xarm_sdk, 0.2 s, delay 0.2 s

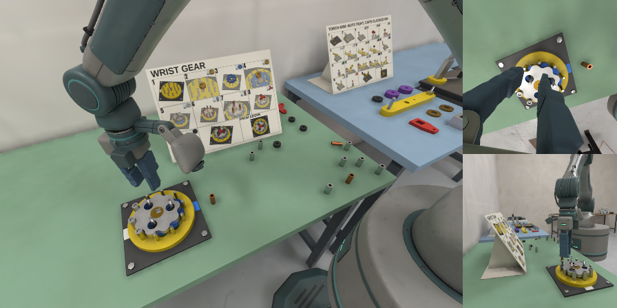R 546 319 112, -2 -2 -100, -81 -58 3, 30. Camera 174 368 499, 57 -45 -69, -65 -76 -4
arm.set_servo_cartesian([546.0, 319.0, 111.6, 178.3, 0.0, -54.4])
arm.set_gripper_position(287)

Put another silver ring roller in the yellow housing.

arm.set_servo_cartesian([530.4, 200.6, 117.8, 179.1, -0.2, -65.2])
